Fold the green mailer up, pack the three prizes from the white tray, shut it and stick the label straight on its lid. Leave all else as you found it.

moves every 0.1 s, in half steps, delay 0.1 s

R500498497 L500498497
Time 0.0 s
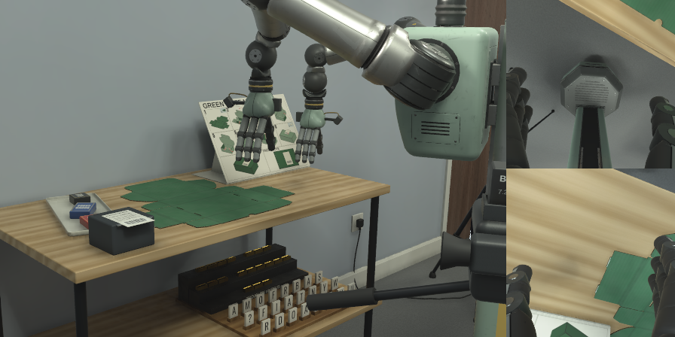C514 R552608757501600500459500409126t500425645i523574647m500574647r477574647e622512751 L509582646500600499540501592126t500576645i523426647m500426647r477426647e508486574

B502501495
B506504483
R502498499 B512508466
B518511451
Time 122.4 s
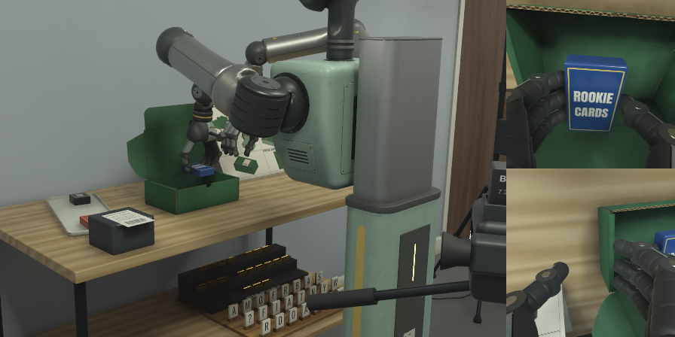C514 R494604746486598488428482432048t500467645i523532647m500532647r477532647e576513745 L466614729492599509427500431052t500537645i523468647m500468646r477468646e458522652

L500564497
L501550496
L501538496
L500528497
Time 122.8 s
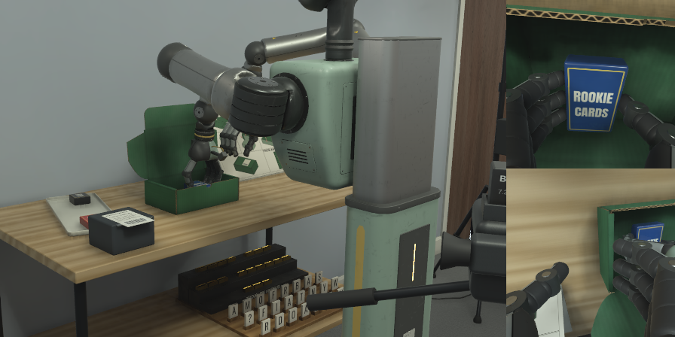C514 R494604746487598488428482432048t500467645i523532647m500532647r477532647e576513745 L466628730492599509427500431052t500537645i523468647m500468646r477468646e458530654

L500520497
L500510497
hold
hold
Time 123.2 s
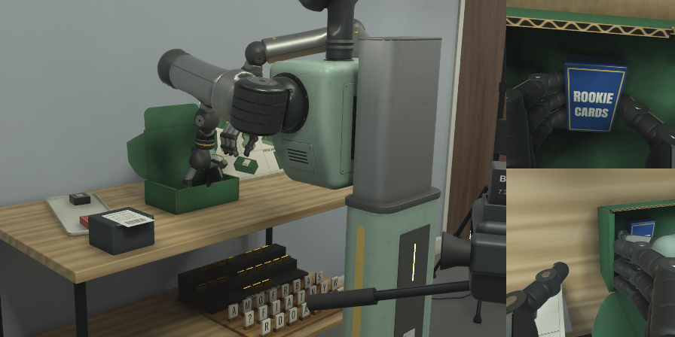C514 R494604746487598488428482432048t500467645i523532647m500532647r477532647e576513745 L467633730492599509427500431052t500537645i523468646m500468646r477468646e457534655

hold
hold
L498498496
hold
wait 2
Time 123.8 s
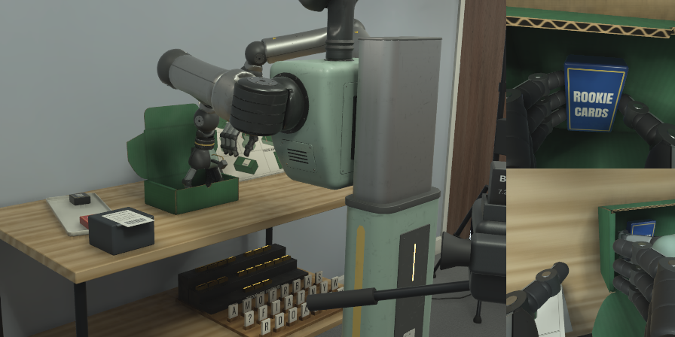C514 R494604746487598488428482432048t500467645i523532647m500532647r477532647e576513745 L466633730492599509427500431053t500537645i523467647m500467647r477467646e457534655

L500498497t500495500i500503500m500502500r500502500
Lt500499500i500501500m500501500r500501500
Lt500501500i500499500m500499500r500499500
hold
Lt500501500i500499500m500499500r500499500
Lt500501500i500498500m500498500r500498500
Lt500505500i500496500m500495500r500495500
Li500496500r500496500
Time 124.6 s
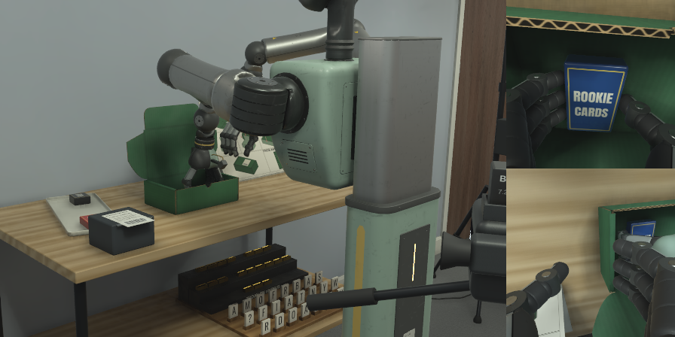C514 R494604746487598488428482432048t500467645i523532647m500532647r477532647e576513745 L466633730492599509427500431056t500539645i523466647m500466647r477466646e457533655

Lt500503500i500495500m500495500r500496500
Lt500501500r500497500
Lt500499500
hold
L500486497
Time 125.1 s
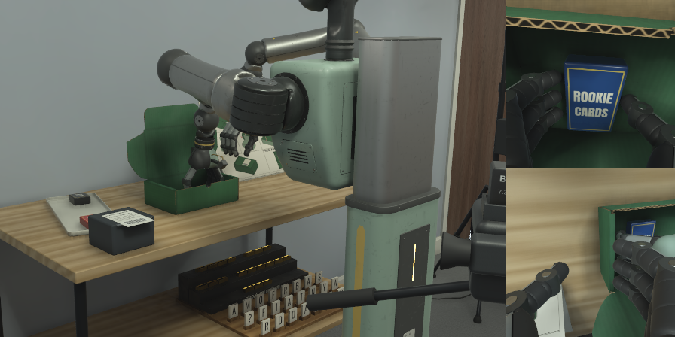C514 R494604746487598488428482432048t500467645i523532647m500532647r477532647e576513745 L466633730492599509427500431065t500543645i523461647m500460647r477461646e457534655

L500464497
L500440497
L500422497
L490418490
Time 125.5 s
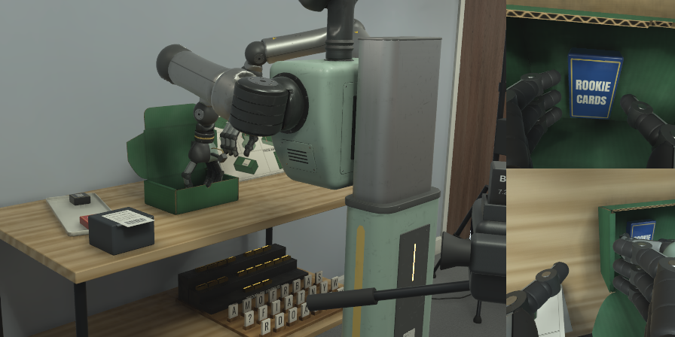C514 R494604746487598488428482432048t500467645i523532647m500532647r477532647e576513745 L466626730492599509427500431064t500542645i523460647m500460647r477461646e457530654

L473426477
L451446459
L431474445
L422492437
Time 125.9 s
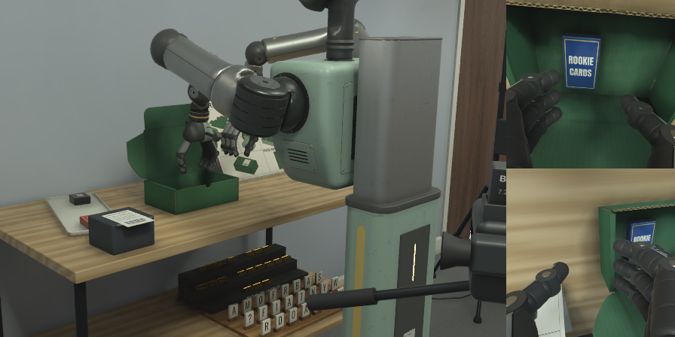C514 R494604746486598488429482432048t500467645i523532647m500532647r477532647e576513745 L461611725492599509427500431064t500542645i523460647m500460647r477460646e453521647

L421498435e452492443
L421498435
L421496435
L418496435
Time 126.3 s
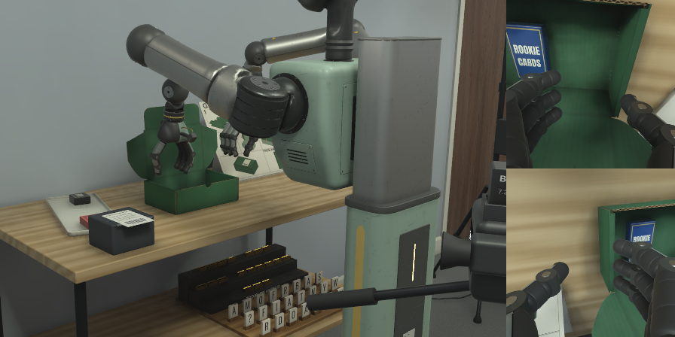C514 R494604746487598488428482432048t500467645i523532647m500532647r477532647e576513745 L443610712492599509427501432064t500542645i523460647m500460647r477460646e441519634

L418496435
L419496437e473496447
L419496440
L414498448502502504500
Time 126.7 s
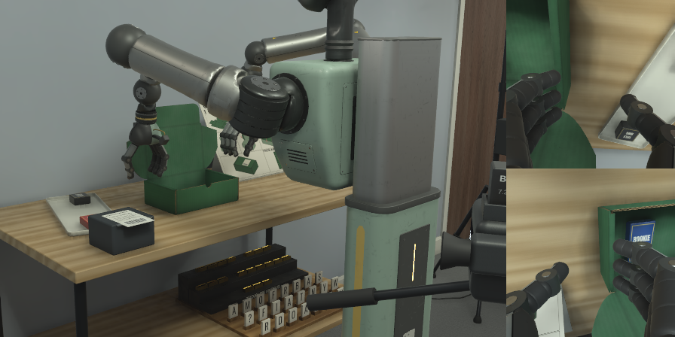C514 R494604746487598488428482432048t500467645i523532647m500532647r477532647e577513745 L425609699492599509427501432064t500542645i523460647m500460647r477460646e433518620

L409502460503506506500
L408504481507510507500
L408506509511514508500
L413506533512514511500
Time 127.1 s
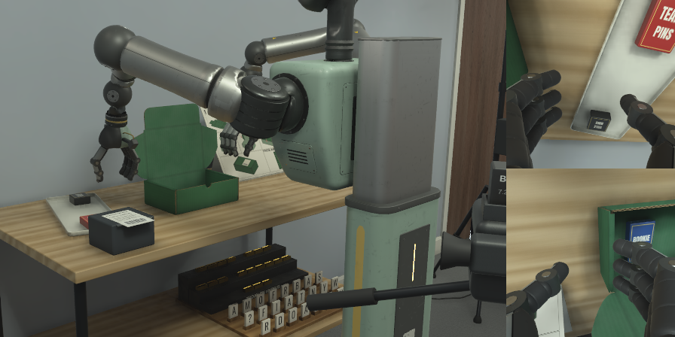C514 R494604746487598488428482432048t500467645i523532647m500532647r477532647e576513745 L406610691490599513424501435064t500542645i523460647m500460647r477460646e429520611

L418504551512514511500e511520549
L425496564510512510500e518528567
L429492568509510508500e526544583
L438494565507508507500
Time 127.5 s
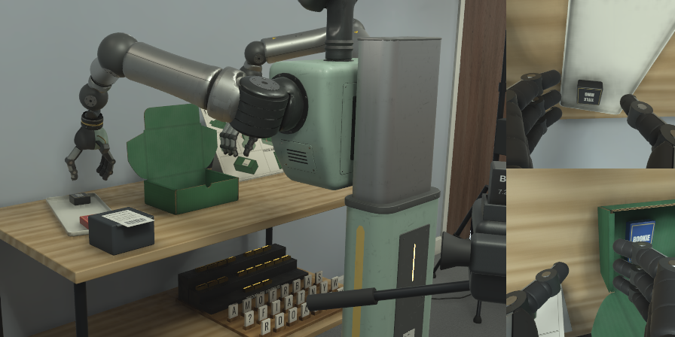C514 R494604746487598488428482432048t500467645i523532647m500532647r477532647e576513745 L387611702485596522418501443064t500542645i523460647m500460647r477460646e431524619

L449494553507506507500
L468492536504504507500
L489494514
L501496501501500501500
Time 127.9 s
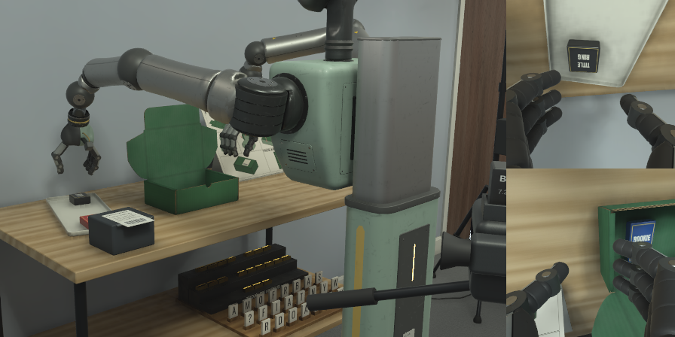C514 R494604746487598488428482432048t500467645i523532647m500532647r477532647e577513745 L376610714483595527415500447064t500542645i523460647m500460647r477460646e438533635

hold
hold
hold
hold
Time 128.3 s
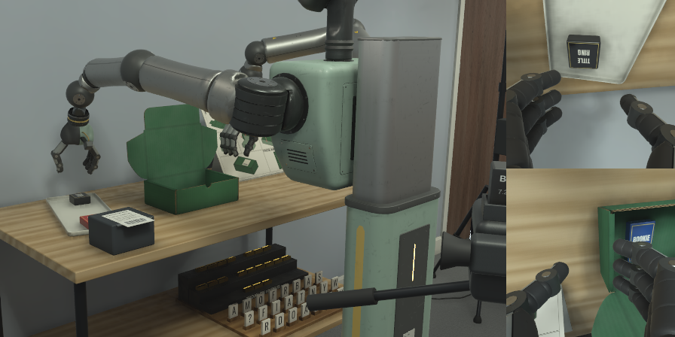C514 R494604746487598488428482432048t500467645i523532647m500532647r477532647e577513745 L375610714483595528415500447064t500542645i523460647m500460647r477460646e438533636

L506500494
hold
L504498496
hold
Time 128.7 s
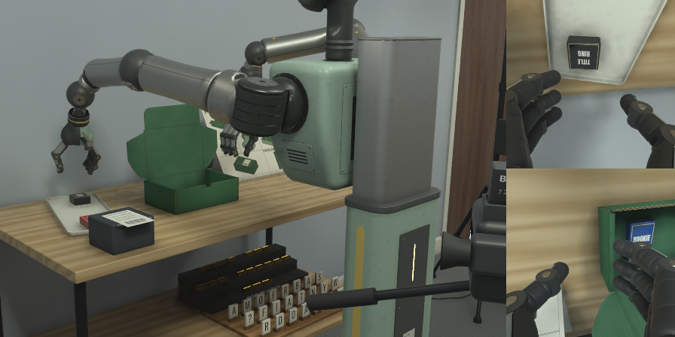C514 R494604746487598488428482432048t500467645i523532647m500532647r477532647e577513745 L376610714483595528415500447064t500542645i523460647m500460647r477460646e438533635

hold
L508520497t500501500i500498500m500498500r500498500
L513540498500498500500t500503500i500497500m500497500r500497500
L516558498i500497500r500497500
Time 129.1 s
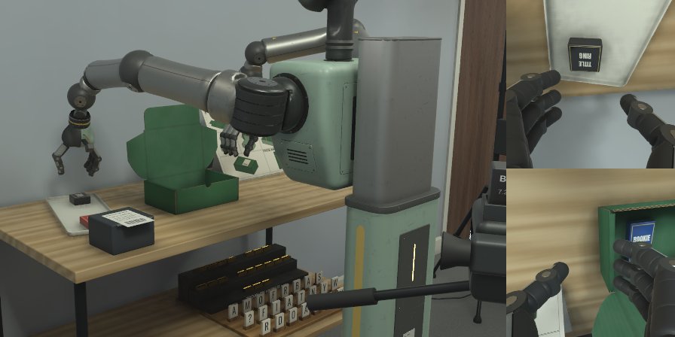C514 R494604746487598488428482432048t500467645i523532647m500532647r477532647e577513745 L377613714483595527415500447065t500542645i523460647m500460647r477460646e438534635

L514564500501496501500t500502500
L513562498
L506548497
L504538496
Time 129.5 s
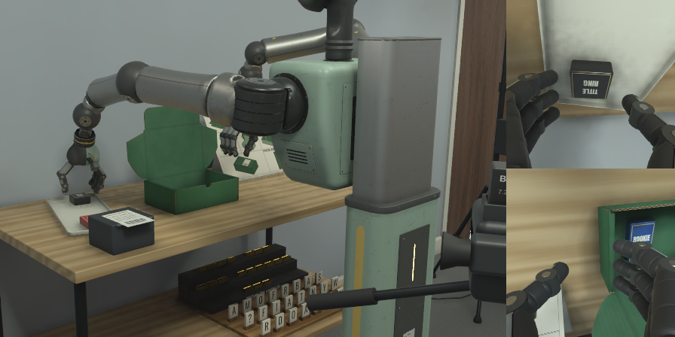C514 R494604746487598488428482432048t500467645i523532647m500532647r477532647e577513745 L379626715482594527416500445069t500544645i523458647m500458647r477458646e436540634

L503528497
L504512498
L503502497
hold
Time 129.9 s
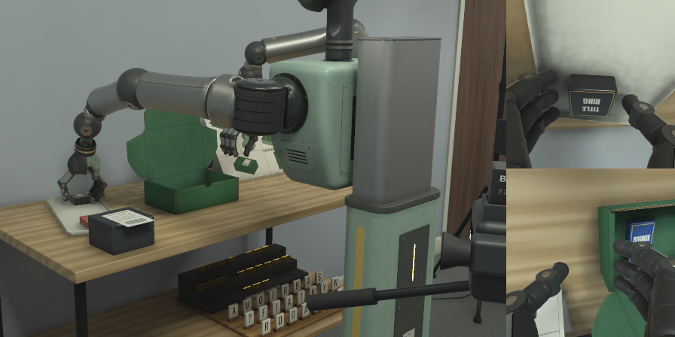C514 R494604746487598488428482432048t500467645i523532647m500532647r477532647e577513745 L379631715482594527417500445069t500544645i523458647m500458647r477458646e436544635

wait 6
Lt500497500i500503500m500504500r500504500
Lt500493500i500507500m500507500r500507500
Lt500490500i500510500m500510500r500510500
Lt500488500i500512500m500511500r500511500
Lt500488500i500512500m500511500r500511500
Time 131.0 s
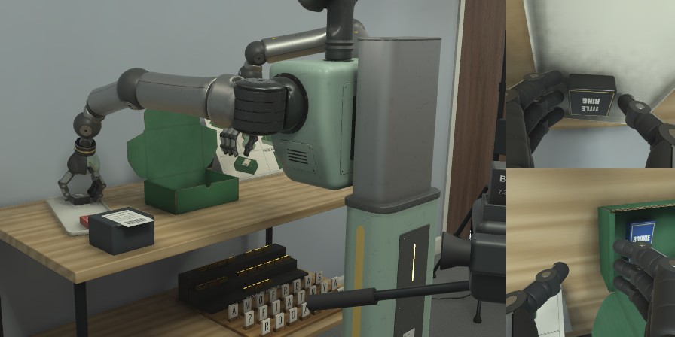C514 R494604746487598488428482432048t500467645i523532647m500532647r477532647e577513745 L379631715482594527416500445056t500538645i523465647m500465647r477465647e436544635

Lt500497500i500501500m500502500r500501500
Lt500495498i500502499m500502499r500502499
Lt500491498i500503499m500503499r500503499
Lm500504499
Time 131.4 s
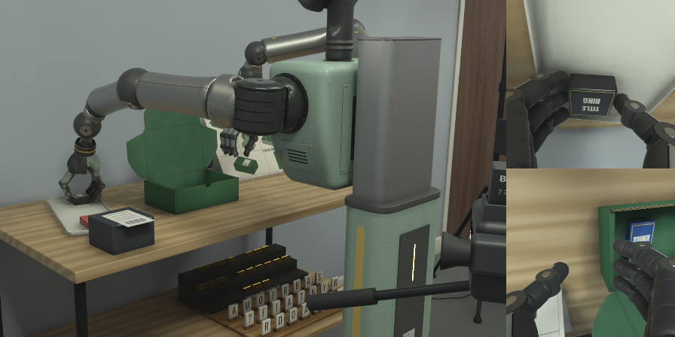C514 R494604746487598488428482432048t500467645i523532647m500532647r477532647e577513745 L379631715482594527416500445047t500533645i523469647m500469647r477469646e436544635

L503496497t500491498i500505499m500506499r500505499
hold
hold
hold
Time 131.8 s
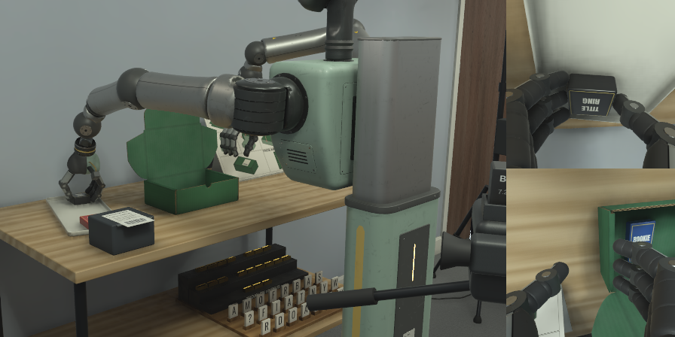C514 R494604746487598488428482432048t500467645i523532647m500532647r477532647e577513745 L379631715482594527416500445046t500532645i523469646m500469646r477470646e436544635

L503486497
L501468496
L504436493
L510416484500498500500
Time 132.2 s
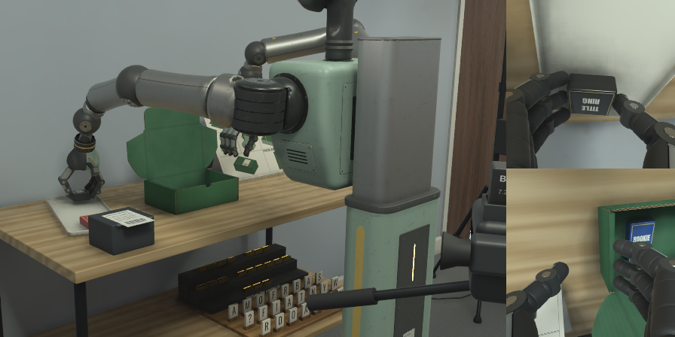C514 R494604746487598488428482432048t500467645i523532647m500532647r477532647e577513745 L378627715482594527417500445046t500532645i523469646m500469646r477470646e436542634

L524432454499494499500
L541460426500490497500
L559478418501488499500
L572482425501488499500
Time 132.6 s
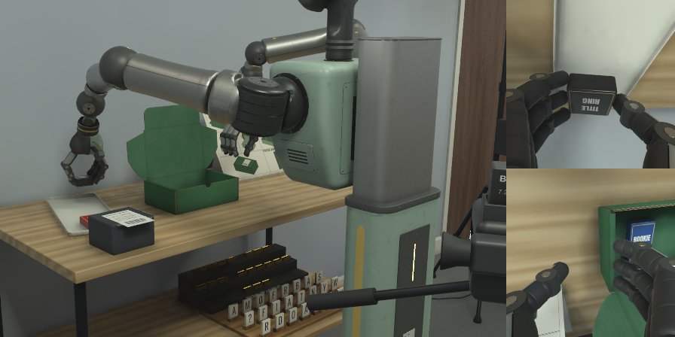C514 R494604746487598488428482432048t500467645i523532647m500532647r477532647e577513745 L384614704481594526419500441046t500532645i523469646m500469647r477471646e429531620

L586480441500488497500
L598476461499490499500
L606472479499492499500e502474483
L606472493499494499500i500506499r500503500e509470503
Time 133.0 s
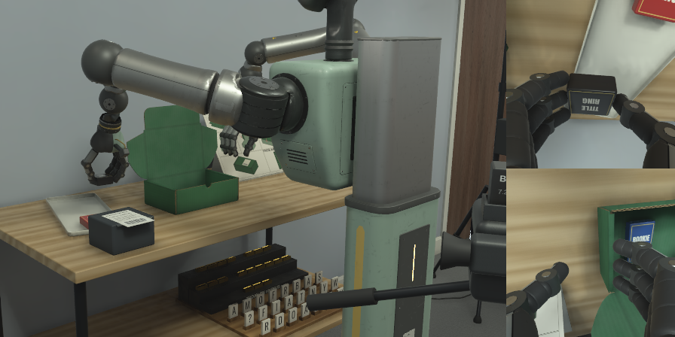C514 R494604746487598488428482432048t500467645i523532647m500532647r477532647e576513745 L403610693478594525424500434046t500532645i523469646m500469647r477471646e425527603

L604478513499494499500e512480528
L601484533e517486549
L592492555501498499500e524490573
L582500567500498500500e532496586
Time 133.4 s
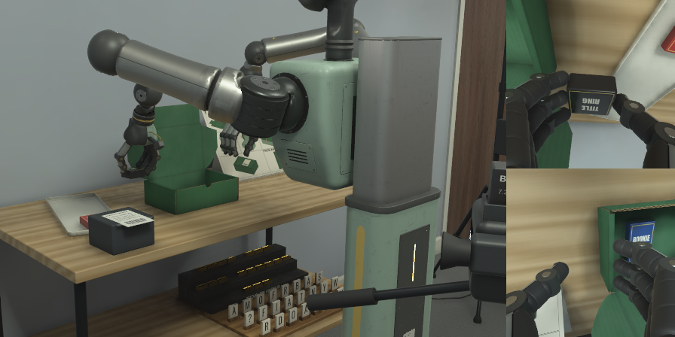C514 R494604746487598488428482432048t500467645i523532647m500532647r477532647e576513745 L424605697477594524427500432046t500532645i523469646m500469647r477471646e427522607

L575506575e539502595
L570508578e543506591
L563516576e544510584
L554528565
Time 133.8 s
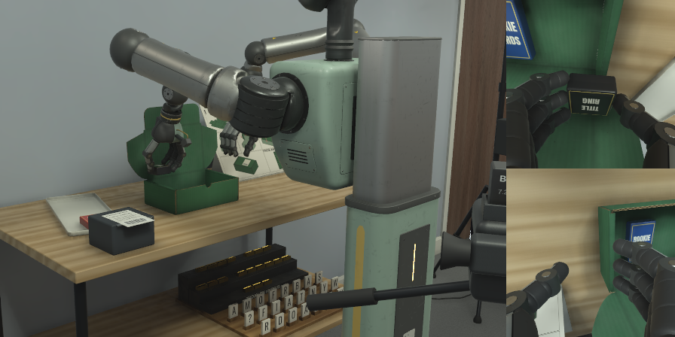C514 R494604746487598488428482432048t500467645i523532647m500532647r477532647e576513745 L440607713477595523428499431046t500532645i523469646m500469647r477471646e435521625

L535548544
L513564521
L500568506
L497562500
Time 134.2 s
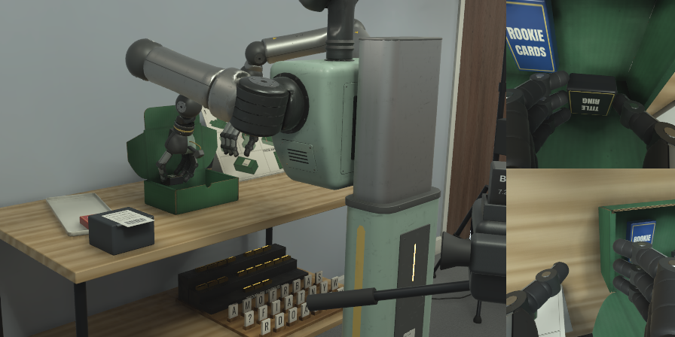C514 R494604746487598488428482432048t500467645i523532647m500532647r477532647e576513745 L446619722477595523428499431046t500532645i523469646m500469647r477471646e441527638

L497550500
L497536500
L499526499
L499520499
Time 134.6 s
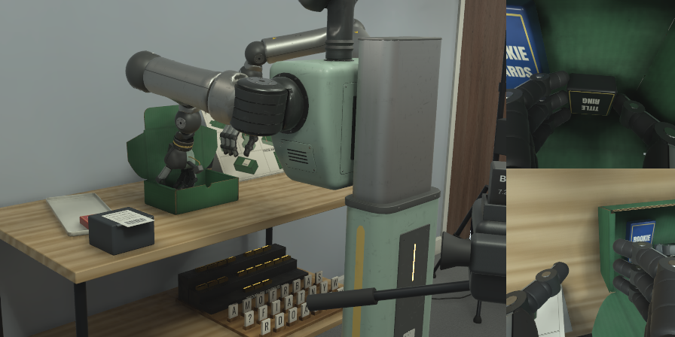C514 R494604746487598488428482432048t500467645i523532647m500532647r477532647e576513745 L446629723478595523427500431046t500532645i523469646m500469647r477471646e441534639

L499510499
hold
hold
L499500499500500500500
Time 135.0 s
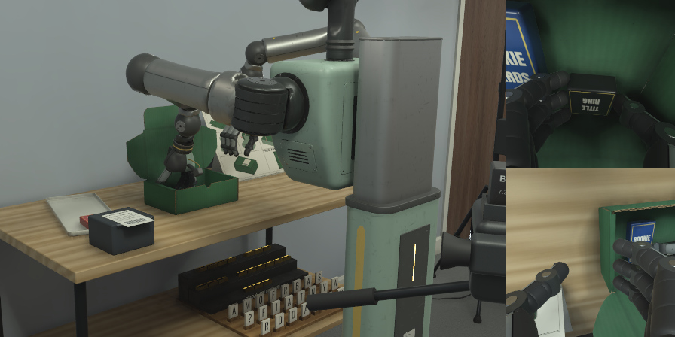C514 R494604746487598488428482432048t500467645i523532647m500532647r477532647e576513745 L446631723478595524427500431046t500532645i523469646m500469647r477471646e441536640

hold
hold
hold
L500498497500500500500
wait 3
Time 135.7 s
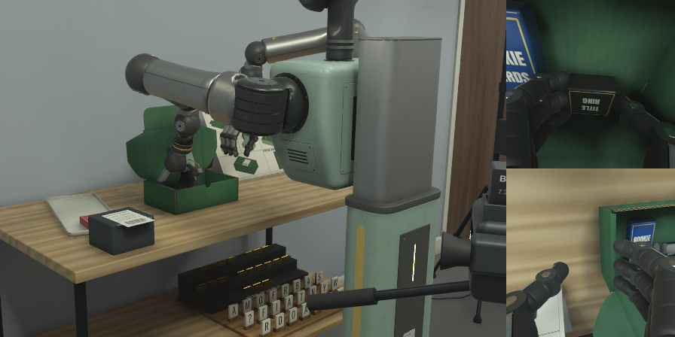C514 R494604746487598488428482432048t500467645i523532647m500532647r477532647e576513745 L445631723479595524427501431046t500532645i523469646m500469647r477471646e440536639

hold
Lt500496500i500502500m500503500r500501500
Lt500501500i500501500m500501500r500501500
Li500499500m500499500r500499500
hold
Lt500501500i500498500m500498500r500498500
Li500498500r500498500
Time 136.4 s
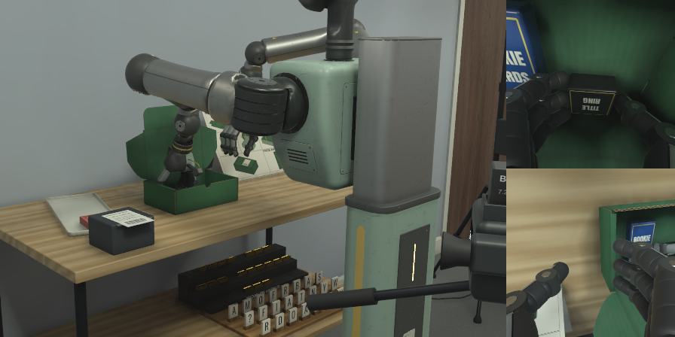C514 R494604746487598488428482432048t500467645i523532647m500532647r477532647e576513745 L445631723478595524427501431049t500534645i523469646m500468647r477470646e440536639

Lt500505500i500494500m500495500r500494500
Lt500506500i500493500m500496500r500494500
Lt500506499i500493500
Lt500505499i500495500
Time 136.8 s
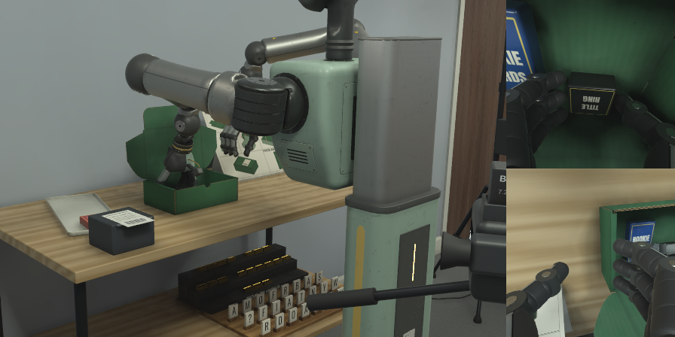C514 R494604746487598488428482432048t500467645i523532647m500532647r477532647e576513745 L445631723478595524427500431055t500537645i523465646m500464647r477466646e440536639

hold
Lt500503500
L501488496
L503472494501500501500t500501500
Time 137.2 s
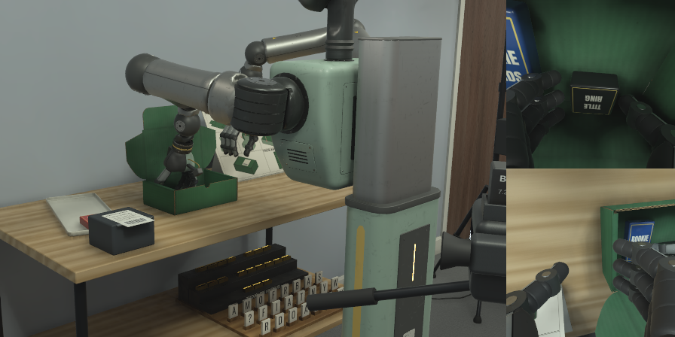C514 R494604746487598488428482432048t500467645i523532647m500532647r477532647e576513745 L445631723478595523427500431060t500541644i523461646m500464647r477464646e440536639

L504448493t500499500i500502500
L504426493t500498500
L500420486499500499500t500497500i500503500
L488426469496502499500e494454472
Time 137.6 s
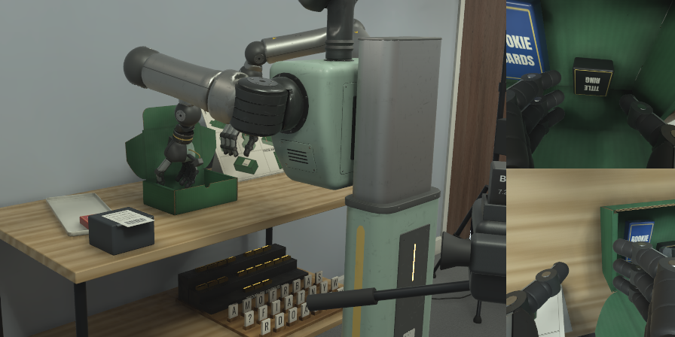C514 R494604746487598488428482432048t500467645i523532647m500532647r477532647e576513745 L446621722478594524427500431060t500541645i523461646m500464647r477464646e440530637

L469448448493504496500e486448456
L453476430491506492500e475464443
L443496421491506492500e465488433
L440504418490506493500e466502437
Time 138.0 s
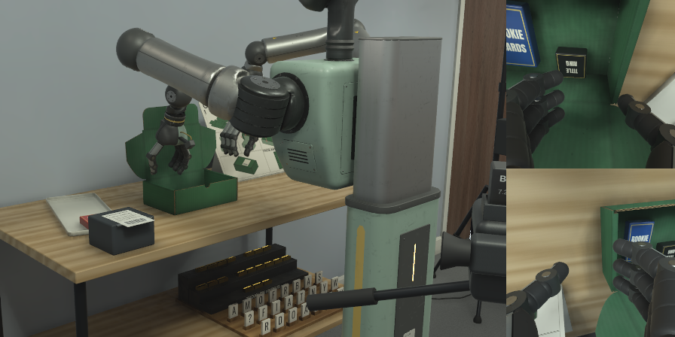C514 R494604746486598488429482432048t500467645i523532647m500532647r477532647e576513745 L440609712481596521425500433058t500539645i523463646m500463647r477464646e436520628

L439502419489506492500e470504438
L442502419489506492500e475504440
L442502419490506493500e478504443
L442502419490506493500e482502447
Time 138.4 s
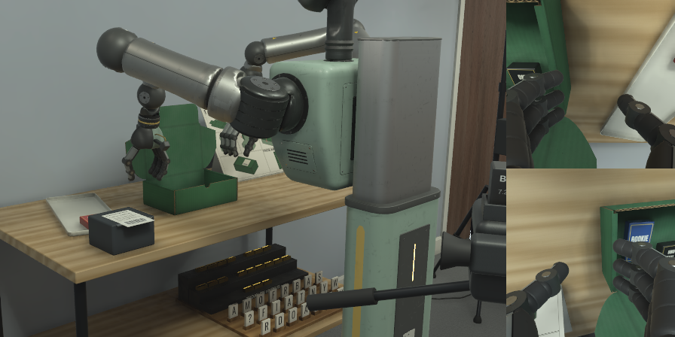C514 R494604746487598488428482432048t500467645i523532647m500532647r477532647e576513745 L427610695488598514422499437058t500539645i523463646m500463647r477464646e429520613

L442502419490506493500
L440502421490506493500
L440502421489506492500
L442500419489506492500
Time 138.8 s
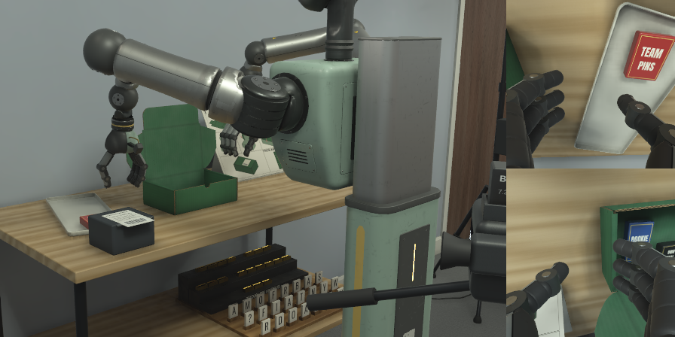C514 R494604746487598488428482432048t500467645i523532647m500532647r477532647e576513745 L414611678494599508419499441058t500539645i523463646m500463647r477464646e426521600

L447500425490506493500
L456500439493506496500e498498482
L472500460494504497500
L490498485
